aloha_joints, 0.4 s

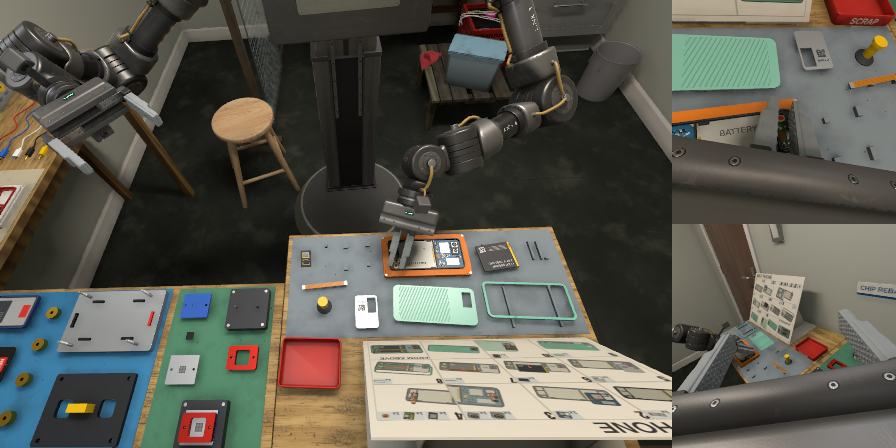R joints 7 51 29 119 -59 18 -112, 498 -366 345, 65 76 -7, 76 -65 2, 110. L joints 40 26 -68 104 -15 -59 -111, 587 61 36, 71 -30 -63, -39 -92 0, 13. Torso joints 754. Camera 874 -42 675, -52 -3 -85, 5 100 -6
[0.698, 0.457, -1.179, 1.809, -0.260, -1.031, -1.934, 0.11, 0.119, 0.898, 0.497, 2.071, -1.036, 0.311, -1.956, 1.00, 0.754]

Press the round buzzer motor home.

[0.682, 0.481, -1.198, 1.861, -0.230, -1.059, -1.942, 0.00, 0.120, 0.898, 0.497, 2.070, -1.036, 0.311, -1.957, 1.00, 0.754]
